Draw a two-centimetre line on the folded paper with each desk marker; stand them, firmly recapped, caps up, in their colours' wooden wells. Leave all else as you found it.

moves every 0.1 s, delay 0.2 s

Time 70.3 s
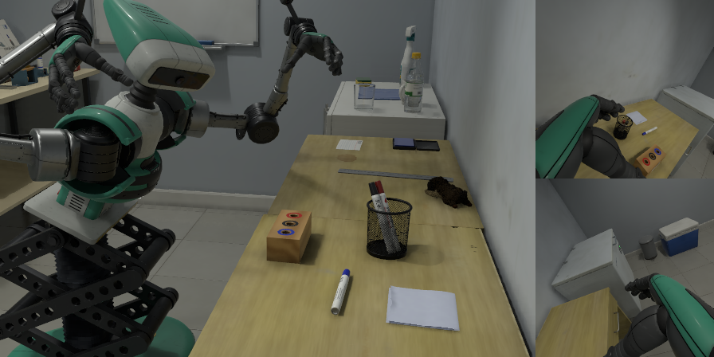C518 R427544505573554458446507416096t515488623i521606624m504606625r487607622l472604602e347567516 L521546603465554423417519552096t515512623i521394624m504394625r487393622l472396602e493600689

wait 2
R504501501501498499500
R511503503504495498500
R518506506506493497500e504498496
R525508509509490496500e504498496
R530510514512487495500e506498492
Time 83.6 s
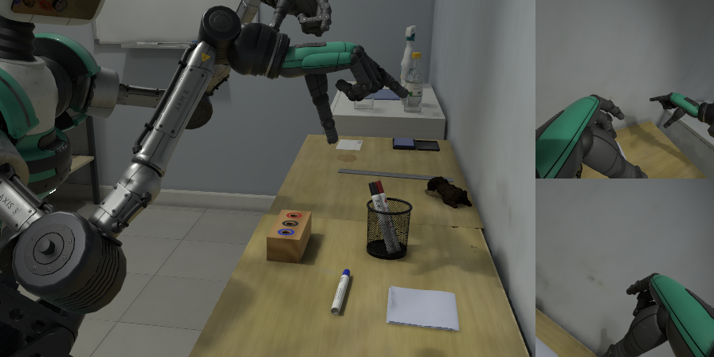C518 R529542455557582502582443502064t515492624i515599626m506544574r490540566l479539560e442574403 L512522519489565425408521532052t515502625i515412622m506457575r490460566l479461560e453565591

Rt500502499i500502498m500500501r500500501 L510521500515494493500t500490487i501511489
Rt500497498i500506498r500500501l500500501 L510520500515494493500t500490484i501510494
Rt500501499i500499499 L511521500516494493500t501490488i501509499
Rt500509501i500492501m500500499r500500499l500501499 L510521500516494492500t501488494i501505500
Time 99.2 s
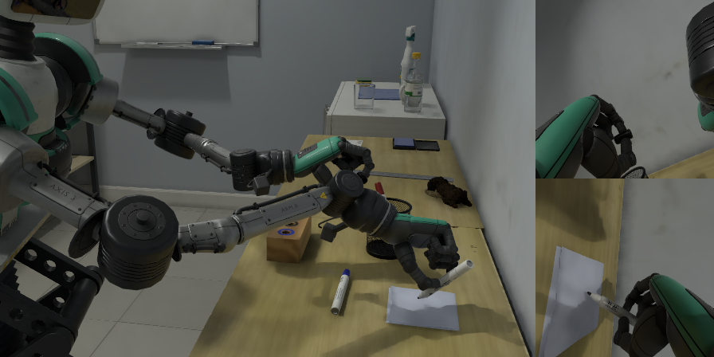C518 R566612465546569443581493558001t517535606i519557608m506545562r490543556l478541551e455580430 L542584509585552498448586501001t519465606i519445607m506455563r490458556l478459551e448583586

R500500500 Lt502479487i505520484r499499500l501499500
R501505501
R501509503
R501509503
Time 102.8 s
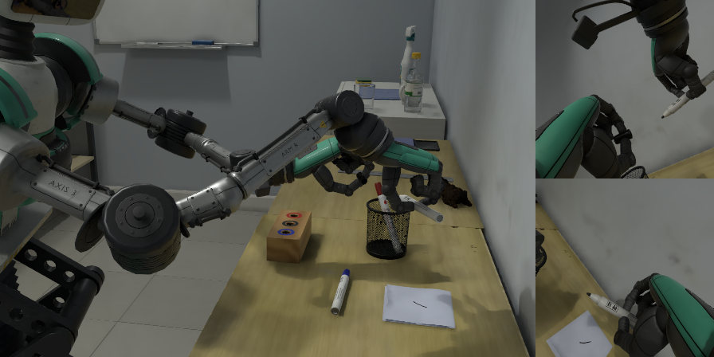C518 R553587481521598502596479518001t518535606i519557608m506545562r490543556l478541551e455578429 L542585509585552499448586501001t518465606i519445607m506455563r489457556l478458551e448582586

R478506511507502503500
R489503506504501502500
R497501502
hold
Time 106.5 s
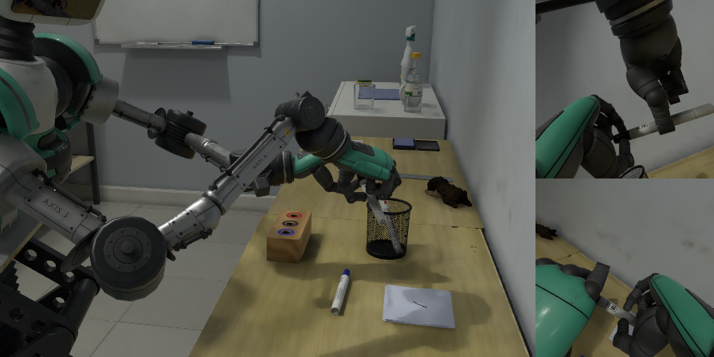C518 R541588495516595526598482506006t518532606i518560608m506545562r490543556l478541551e452586430 L542585509585552499448585501001t516465606i519444608m506455563r489457556l478458551e448582586

Rt500501501i500501500m500500506r500499504l501499504
R499497500t500499500i500503500m500500506r500498507l501498504 Lt502490495i501511494
R498487497m500499505r500499505l500500504 Lt504491496i496508496
R496476494 L499499500501500500500i494507496
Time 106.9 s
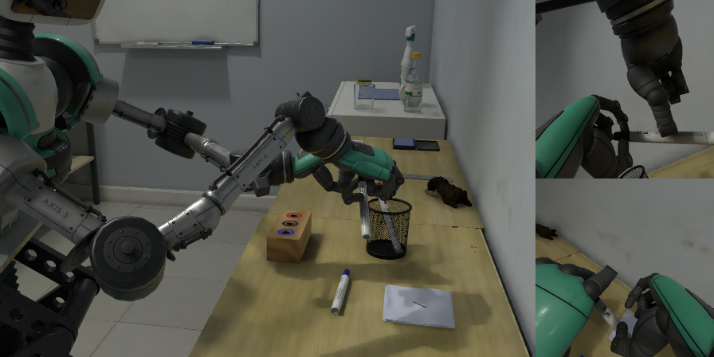C518 R541588495516595526598482506011t518528606i518565608m506544569r490541561l478539555e452586430 L542585509585552499448585501000t513464605i526446607m506455563r489457556l478458551e448582586

R496475493m500500502r500500502l500500503 L495498503505500501500i495508495
R497480495e504490495 L492497506510500503500t505491496i498510493
R498488497 L490496508514499505500
R499495498 L488495509517499505500
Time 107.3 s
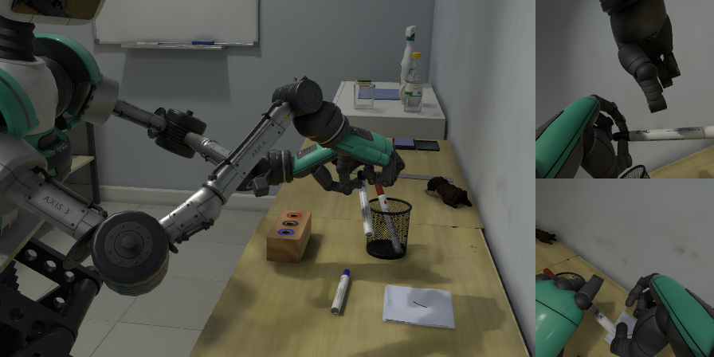C518 R539580493516595526598482506014t518526606i518568607m506543574r490540566l478539559e453583429 L540584510585553502447584505000t514464605i519443609m506455563r489457556l478458551e448581588

L487496509517499505500
R500499500 L488496509517499505500e502486509
L488496509517499505500e502485508
L488495510517499505500e502486508
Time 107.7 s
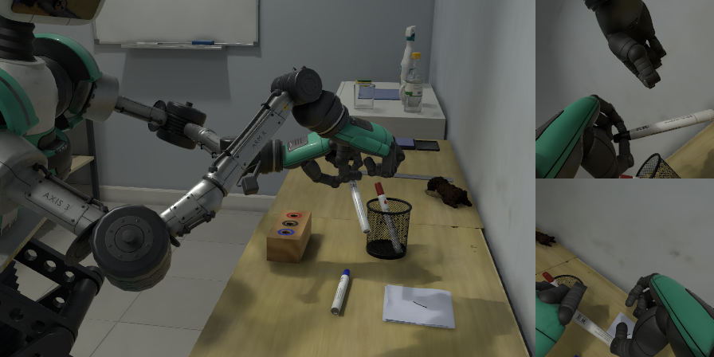C518 R539578492516595526598482506015t518526606i518568607m506544574r490540566l478539560e454582429 L535583514580557517441577524001t515465606i518444608m506455563r489457556l478458551e448576592

L487495509517499505500
L487496509517499505500
L487496509517499505500
L487496510517499505500
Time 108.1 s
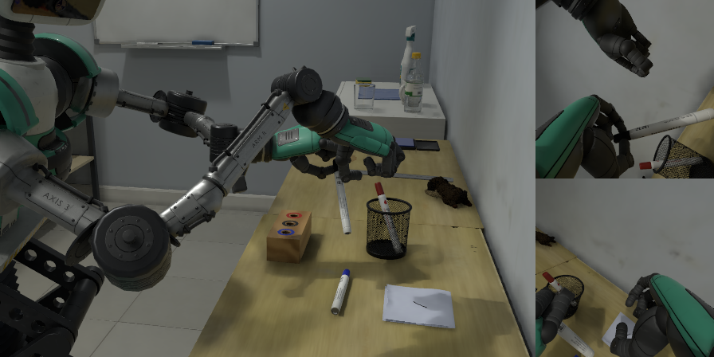C518 R539578492515595525598482506015t518526606i518568607m506544574r490540566l478539560e454582429 L530581519576556533435564541001t516465606i519444608m506455563r489457556l478458551e449571595

L487496510517499504500
L488496510517499504500e501487504
L488496510517499505500
L487495510517499505500
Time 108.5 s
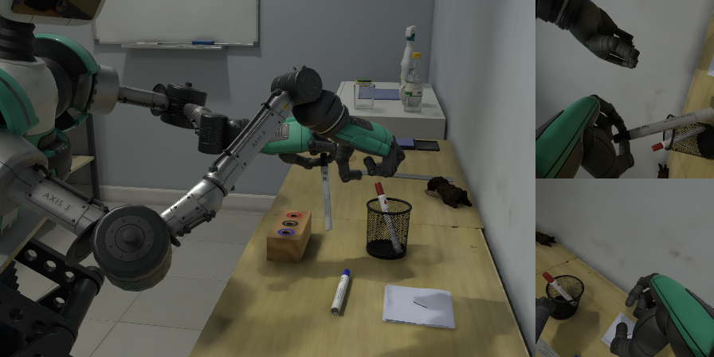C518 R539577492516595526598482506015t518526606i518568607m506544574r490540566l478539560e454582429 L524580524572550547431548555001t516465606i519444608m506455563r489457556l478458551e449567597

L486496510517499504500t501490495i502512492
L487496510517499504500
L488496511517499504500
L487496511517500504500i498510494
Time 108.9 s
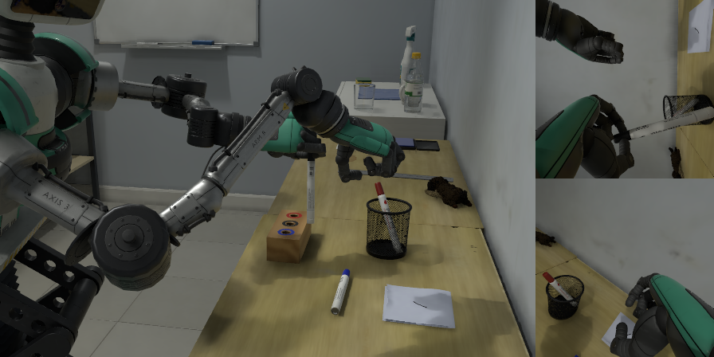C518 R539578492516595526598482506015t518526606i518568607m506544574r490540566l478539560e454582429 L519577529569541560428528563001t515465606i522444608m506455563r489457556l478458551e449562598

L487497511516500504500e500489503
L488500510515499504500e501490502
L492506507511499503500
L495512504507499502500
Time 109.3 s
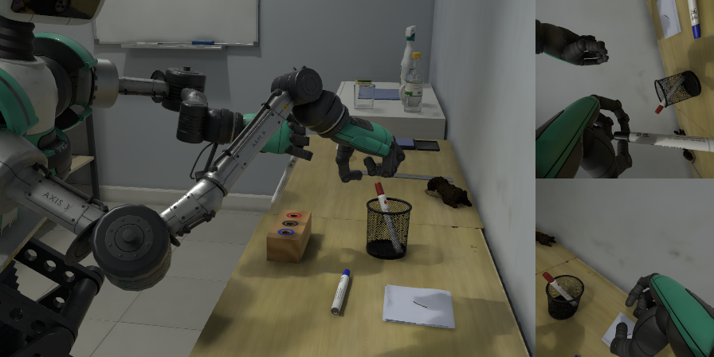C518 R539578492516595525598482506015t518526606i518568607m506544574r490540566l478539560e454582429 L513576534566529569427508568000t513464605i523445608m506455563r489457556l478458551e449558600

L497509502
Lt505491496
hold
hold
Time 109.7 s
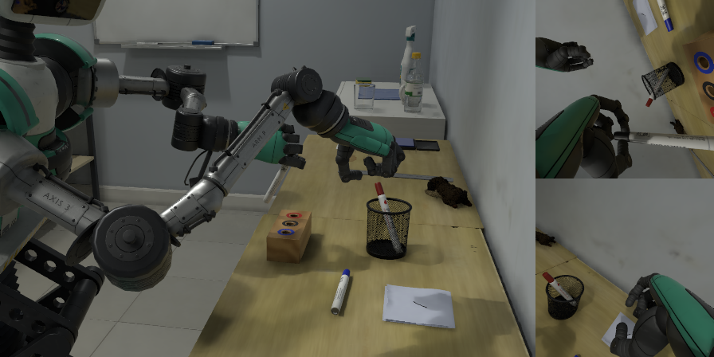C518 R539578492516595526598482506015t518526606i518568607m506544574r490540566l478539560e454582429 L511579535565524572426500567000t513464605i523445608m506455563r489457556l478458551e449559600

L500500500497500497500
L500501500493500493500
L500501500491500490500
L500500500490500488500
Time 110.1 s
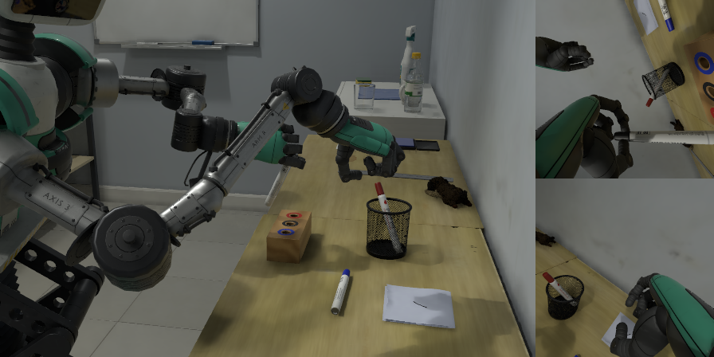C518 R539577492516595526598482506015t518526606i518568607m506544574r490540566l478539560e454582429 L511579535566524571426504567000t514465606i523445608m506455563r489457556l478458551e448560600

L499501500489500488500
L499501500489500488500
L500501501489500487500
L500501501490500487500t505490495i498511493e497506501
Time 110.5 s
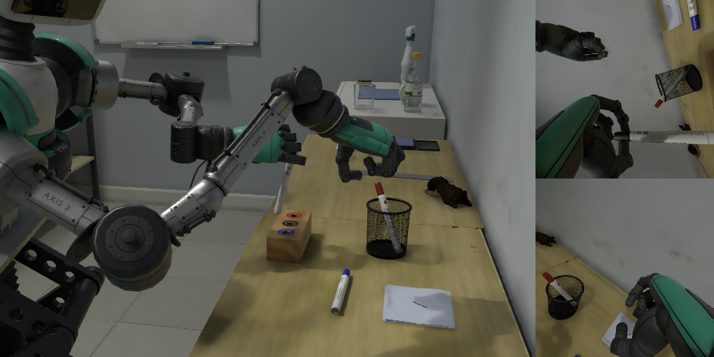C518 R539578492516595526598482506015t518526606i518568607m506544574r490540566l478539560e454582429 L511580535570524568429527565000t514465606i523445608m506455563r489457556l478458551e446565602

L499501500492500490500
L500500500494500493500
L500501500i503511494
L500501500500500499500
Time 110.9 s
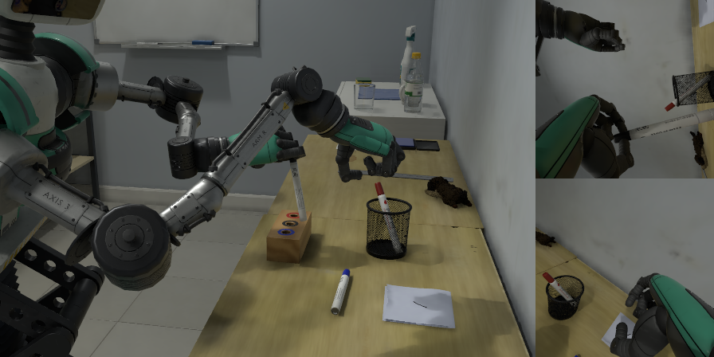C518 R539577492516595526598482506015t518526606i518568607m506544574r490540566l478539560e454582429 L511580535574521564435547559001t517465606i518444608m506455563r489457556l478458551e445567602

hold
Li495510492
L499499500
L496500499
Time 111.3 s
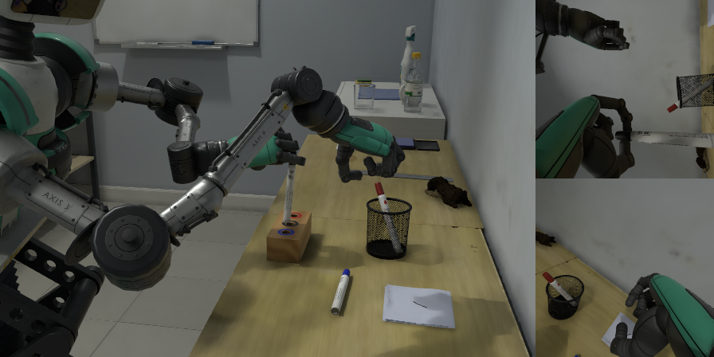C518 R539578492516595526598482506015t518526606i518568607m506544574r490540566l478539560e454582429 L512580535574520564436549559000t516465606i527446608m506455563r489457556l478458551e445567602

L494500499
L493501499
L492501499i501511494
L492502498
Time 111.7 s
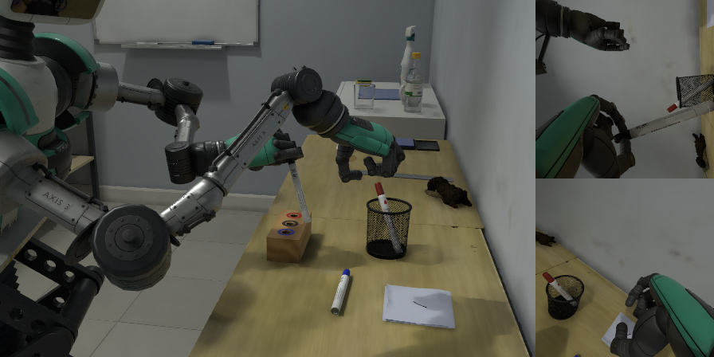C518 R539578492516595526598482506015t518526606i518568607m506544574r490540566l478539560e454582429 L510581535574520564436549559001t517465606i520444608m506455563r489457556l478458551e445568602

L493501498
L496500499
L498500500
L499503500
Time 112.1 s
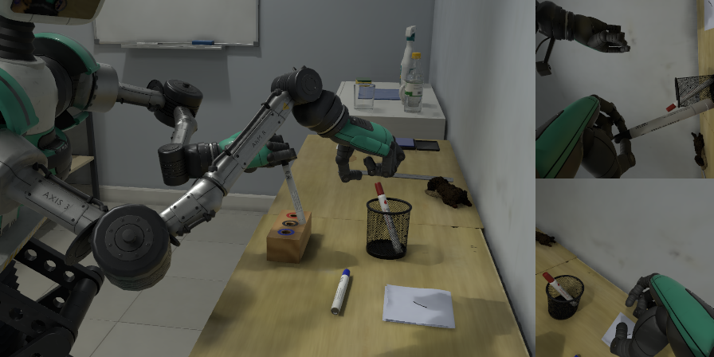C518 R539578492516595526598482506015t518526606i518568607m506544574r490540566l478539560e454582429 L507581534574520564436549559001t517465606i519444608m506455563r489457556l478458551e445569601

L500505500
L500506500
L500506500
Lt501490495
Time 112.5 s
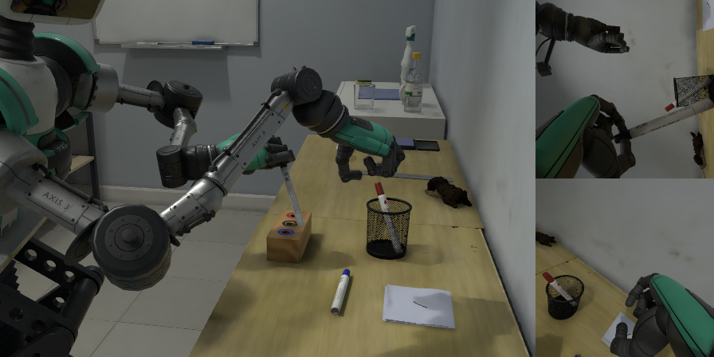C518 R539578492516595526598482506015t518526606i518568607m506544574r490540566l478539560e454582429 L507583534574520564436549559001t517465606i519444608m506455563r489457556l478458551e445570601

hold
hold
hold
hold
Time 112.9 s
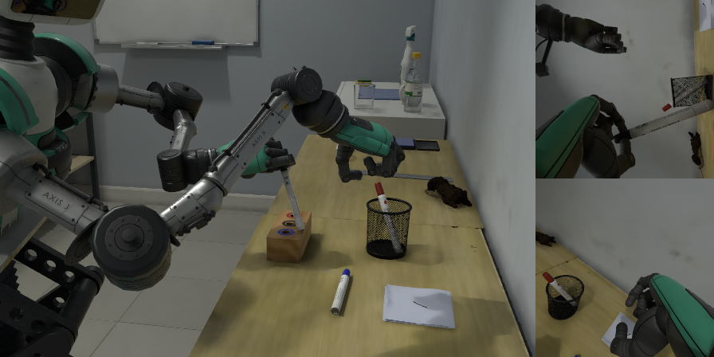C518 R539578492516595526598482506015t518526606i518568607m506544574r490540566l478539560e454582429 L507584534574520564436549559001t517465606i519444608m506455563r489457556l478458551e445570601

hold
L499499499
hold
hold
hold
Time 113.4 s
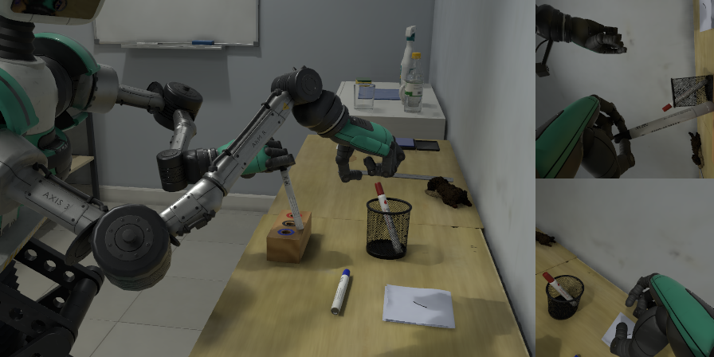C518 R539578492516595526598482506015t518526606i518568607m506544574r490540566l478539560e454582429 L507584534574520564436549559001t517465606i519444608m506455563r489457556l478458551e445570601

L500495500
L501490500
L502490501503500503500e503491502
L503494501506500506500e503489501
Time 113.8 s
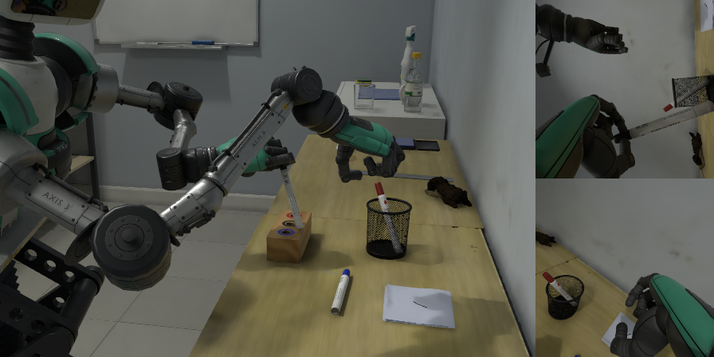C518 R539578492516595526598482506015t518526606i518568607m506544574r490540566l478539560e454582429 L507582534574520564436549559001t517465606i519444608m506455563r489457556l478458551e445569601

L504497501508500509500
L505497501510500511500t501490496i502512493
L506498501511500512500
L506498500510500511500
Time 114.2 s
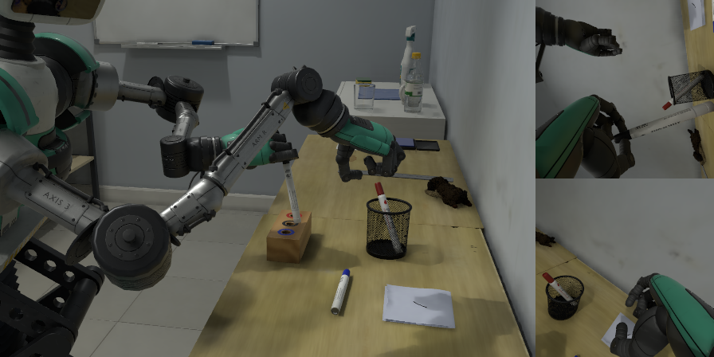C518 R539577492516595526598482506015t518526606i518568607m506544574r490540566l478539560e454582429 L508580535571522567430533564001t516465606i518444608m506455563r489457556l478458551e446565602

L505499500508500509500
L503499501506500506500
L501498501504500503500
L500499500
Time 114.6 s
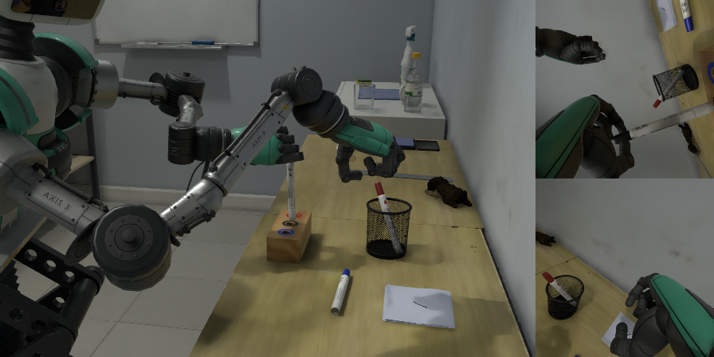C518 R539578492516595526598482506015t518526606i518568607m506544574r490540566l478539560e454582429 L511580535568522570427515567001t516466606i519444608m506455563r489457556l478458551e447562601

L500499499500501501500
hold
Lt501489495
L499501500
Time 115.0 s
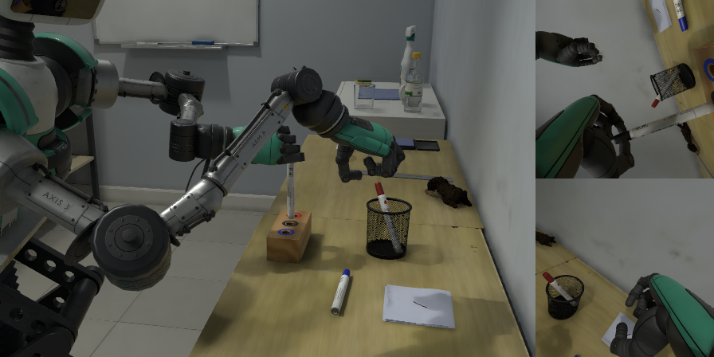C518 R539578492516595526598482506015t518526606i518568607m506544574r490540566l478539560e454582429 L511580535568522569427513567001t516466606i519444608m506455563r489457556l478458551e448562601

L499503500
L499506499
L499507499
L499507500
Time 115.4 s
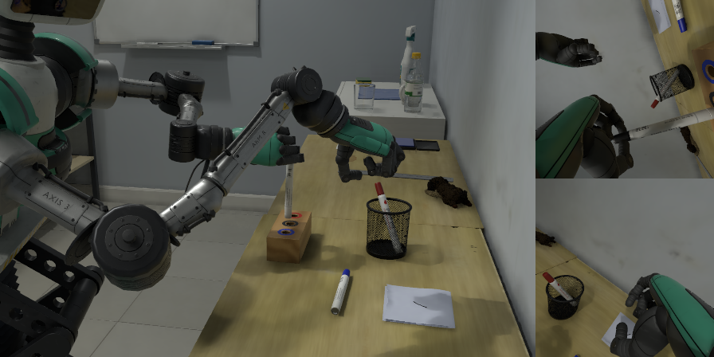C518 R539577492516595526598482506015t518526606i518568607m506544574r490540566l478539560e454582429 L511581535569522569427513567001t514466606i519444608m506455563r489457556l478458551e447563601

L500506500
L500505500
L500504500500499500500
hold
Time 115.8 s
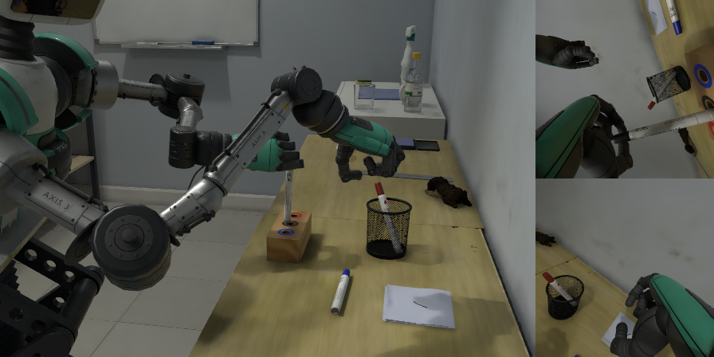C518 R539577492516595526598482506015t518526606i518568607m506544574r490540566l478539560e454582429 L511583535569522569427514567001t513465606i519444608m506455563r489457556l478458551e447564600

L500503500
hold
Lt503491495i502511493
L500500501t503492496i502510494
L500498501t503493497i501509495
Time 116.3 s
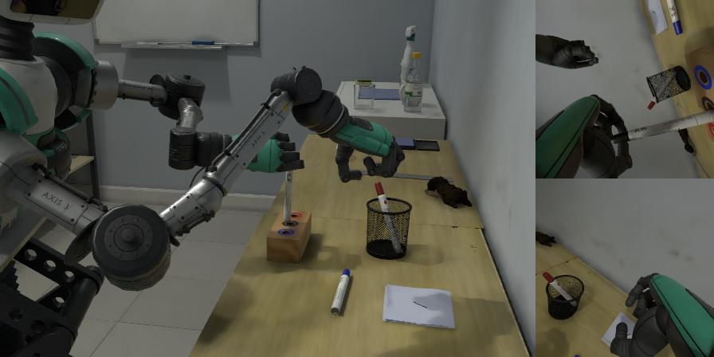C518 R539578492516595526598482506015t518526606i518568607m506544574r490540566l478539560e454582429 L511583534568522570427514567001t513465606i519444608m506455563r489457556l478458551e448564600

L500496501t503494497i498507496e501494501
L500494500
R499499500 L499495500
Lt502494497
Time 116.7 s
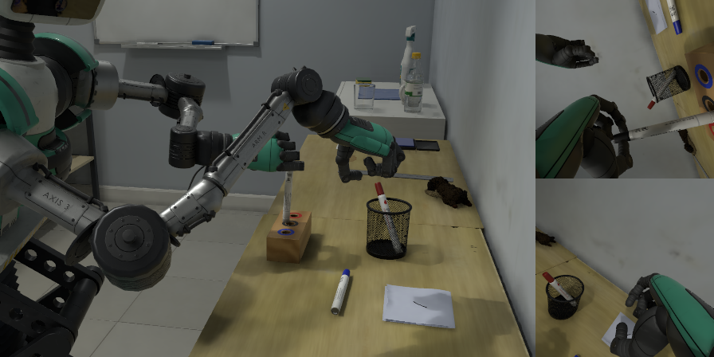C518 R539578492516595525598482506015t518526606i518568607m506544574r490540566l478539560e454582429 L511582535568522570427513567001t514466606i520444608m506455563r489457556l478458551e448563600

hold
hold
L500500498t501495497
L499500497
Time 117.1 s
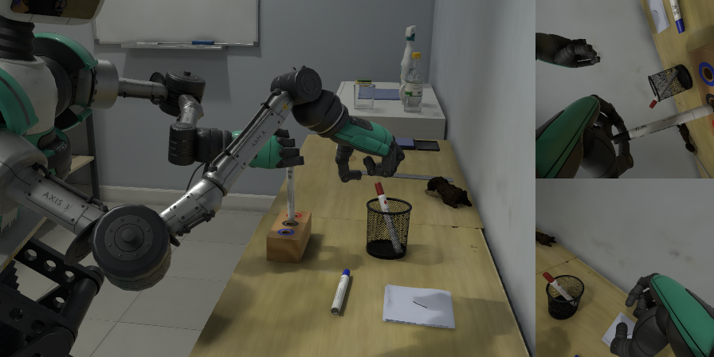C518 R539577492516595526598482506015t518526606i518568607m506544574r490540566l478539560e454582429 L510582535568522570427513567001t514466606i519444608m506455563r489457556l478458551e448562600

L499503498
L500505499
L500506500
L500506500
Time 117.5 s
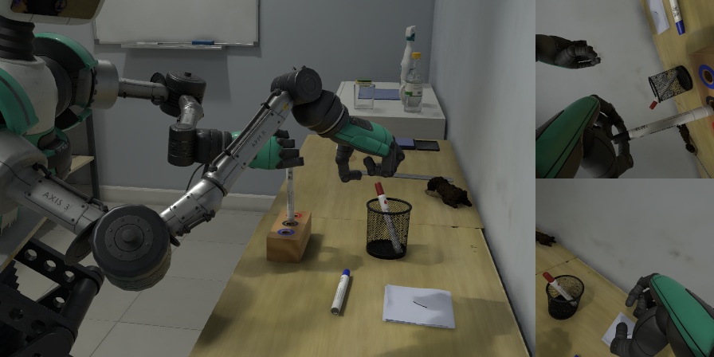C518 R539577492516595526598482506015t518526606i518568607m506544574r490540566l478539560e454582429 L510582534568522570427513567001t514466606i519444608m506455563r489457556l478458551e448563599

hold
hold
L500503501
hold
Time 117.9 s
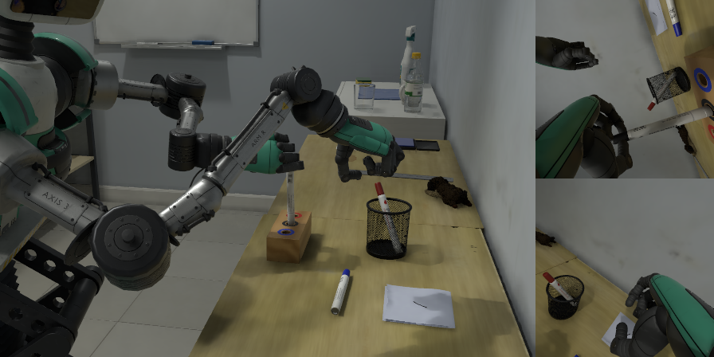C518 R539577492516595526598482506015t518526606i518568607m506544574r490540566l478539560e454582429 L510584534568522570427514567001t513465606i519444608m506455563r489457556l478458551e448564599

L500502501
L500498501
L500495501
L500495501
L500497500
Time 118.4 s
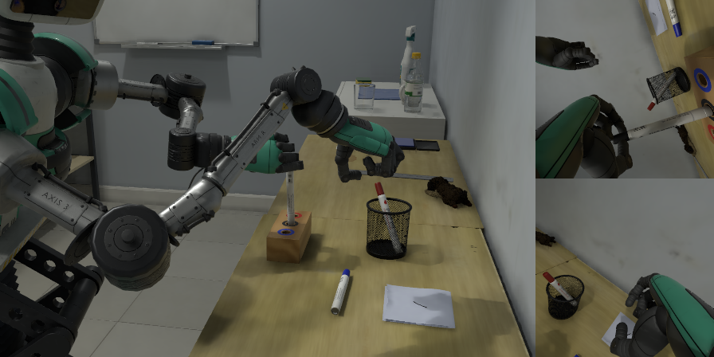C518 R539578492516595526598482506015t518526606i518568607m506544574r490540566l478539560e454582429 L510583534568522570427513567001t514466606i519444608m506455563r489457556l478458551e448564599

hold
hold
L500499499
L500499498
hold
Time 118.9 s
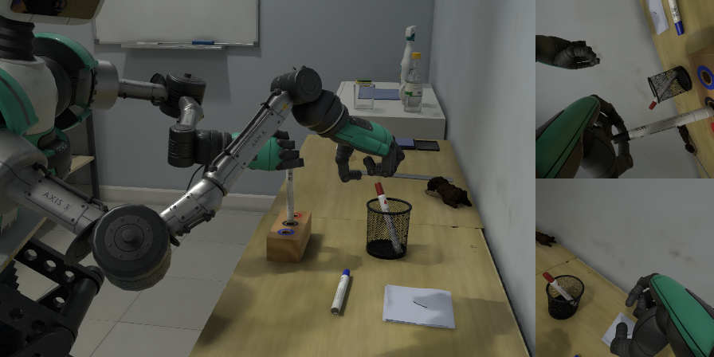C518 R539577492516595526598482506015t518526606i518568607m506544574r490540566l478539560e454582429 L510582534568522570427513567001t514466606i519444608m506455563r489457556l478458551e448563599

L500500499
L500502500
L500504500
L500505500
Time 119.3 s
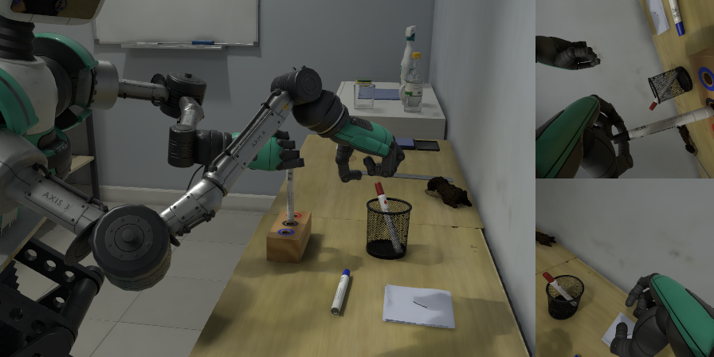C518 R539577492516595526598482506015t518526606i518568607m506544574r490540566l478539560e454582429 L510582533568522570427513567001t514466606i519444608m506455563r489457556l478458551e449564599

L500505500
L499503500
hold
hold
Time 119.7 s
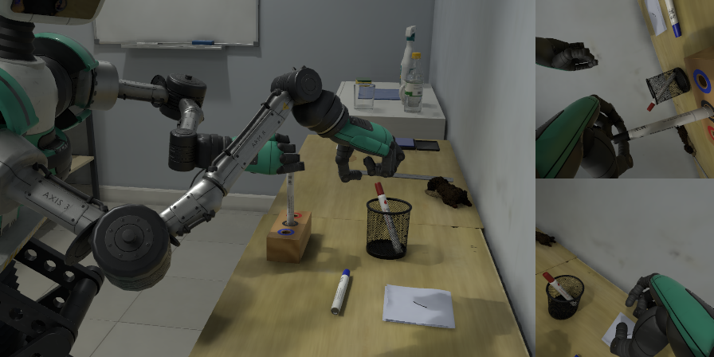C518 R539578492516595526598482506015t518526606i518568607m506544574r490540566l478539560e454582429 L511584533568522570427513567001t514466606i519444608m506455563r489457556l478458551e448564599

hold
L501506502498500501500
L502513505496500501500
L501517505
L500517503498501500500e498504502
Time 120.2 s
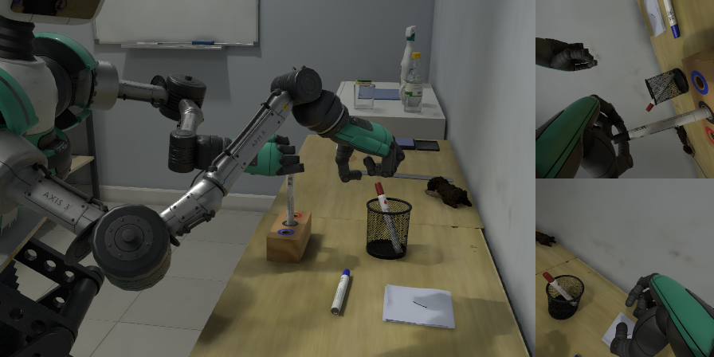C518 R539577492516595526598482506015t518526606i518568607m506544574r490540566l478539560e454582429 L511586534568524570427514566001t514466606i519444608m506455563r489457556l478458551e447566600

L500514501
L501509500t501496498i501506497
L500504499t500499499i500502499
Lt500501500i500499500
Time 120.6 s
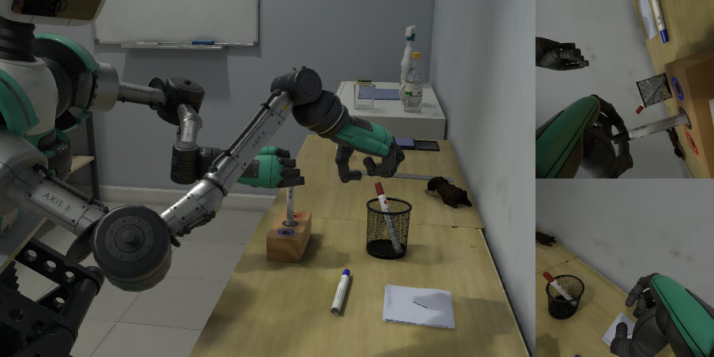C518 R539578492516595525598482506015t518526606i518568607m506544574r490540566l478539560e454582429 L511593535568526568427516567001t514466606i519444608m506455563r489457556l478458551e447567600

Lt500502500i500499500
L500500500t500502500i500499499
Lt500503500i500498499
Lt501505501i499494500m500501502r500501501l500501501
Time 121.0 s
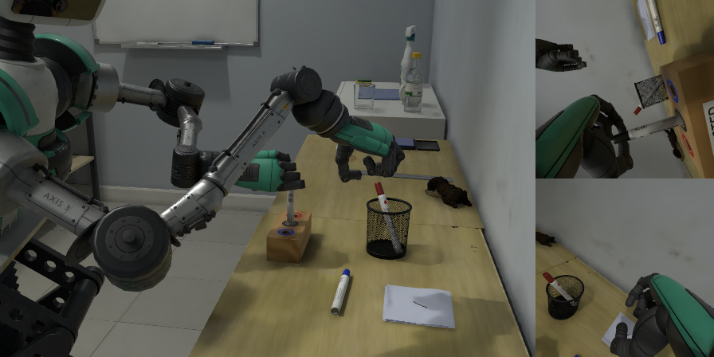C518 R539577492516595526598482506015t518526606i518568607m506544574r490540566l478539560e454582429 L511594535568526568427516567004t514467606i518442608m506455563r489457556l478458551e447568600

Lt502504500i499494500m500501505r500500503l500500503
Lt503501500m500502507r500502506l500501504
Li500499500m500501507r500501503l501502506
L498499499t502500500i500499500m500500506r501503504
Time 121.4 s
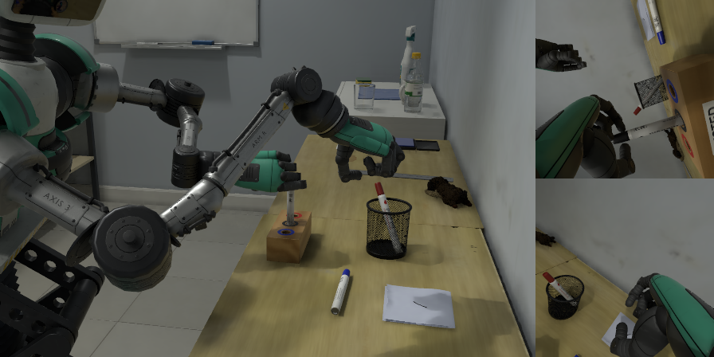C518 R539578492516595526598482506015t518526606i518568607m506544574r490540566l478539560e454582429 L511594535568526568427516567011t515472607i518436608m506456566r490457558l478458553e447568600

L492496492i500499500r500501505l500501502
R500499500 L487492483499499500500t501502500i500497500l500500502
R502498498501502501500 L493487479496496501500t500503500m500500501r500500502
R504497496501504502500 L504483480493493501500r500500501
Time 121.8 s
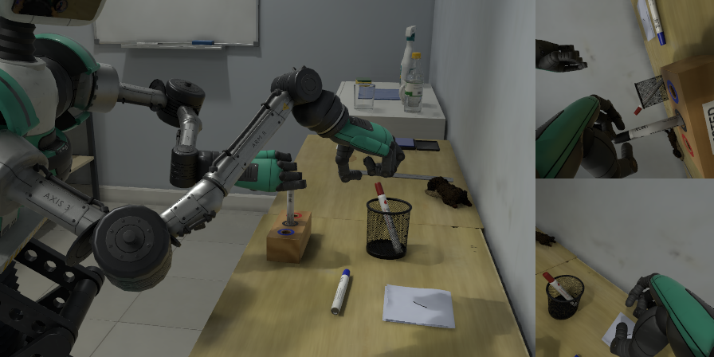C518 R539578492516595525598482506015t518526606i518568607m506544574r490540566l478539560e454582429 L509593533568526568427516567011t517472606i518435608m506456573r490460564l478460558e448568598

R505496495501506503500 L519481484491490500500
R506496494501507504500 L530481487489488500500l501501501e514496472
R507495494501508505500 L535483491488487501500e512495472
R508495493501508505500 L536487494488487501500e510497472
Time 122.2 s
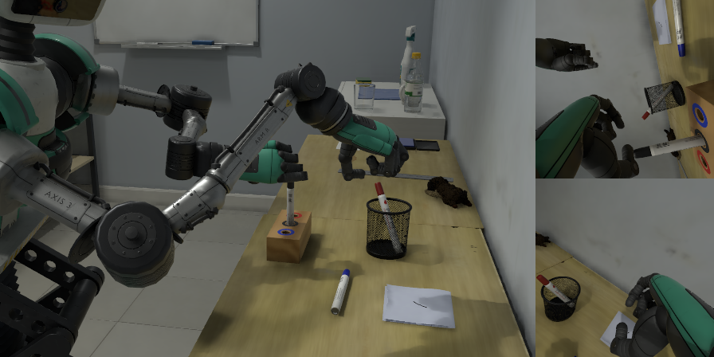C518 R541576491514596526599486499015t518526606i518568607m506544574r490540566l478539560e455580430 L513586525560535572420522555015t517474606i518433608m506456574r490460566l478460559e454569586

R508495493501508504500 L537493498488486500500e509499472
R507495493501509505500 L539497501489486500500e508499471
R508494493501509505500 L540502504491485501500e506499470
R508494493501508505500 L540507508492485501500e505498468
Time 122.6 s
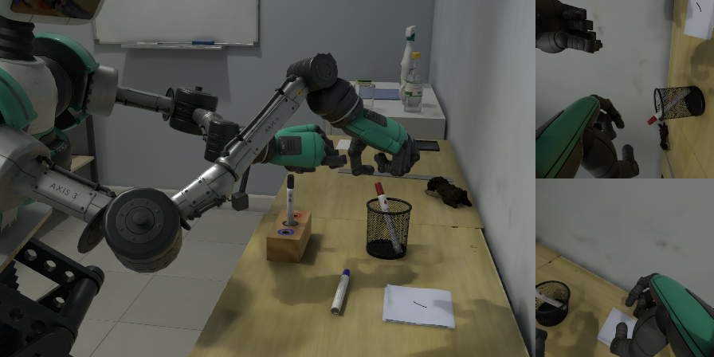C518 R544574488510596526599493487015t518526606i518568607m506544574r490540566l478539560e458576433 L528582523543549576410529533015t517475606i518433608m506456574r490460566l479461560e458568573

R508495492501508505500 L540514511493485501500e503498468
R507495493501508505500 L539517514494485501500e502496465
R506496494501507504500 L531517514495488501500e501495469
R504496496500505502500 L522513511497492500500e500493476
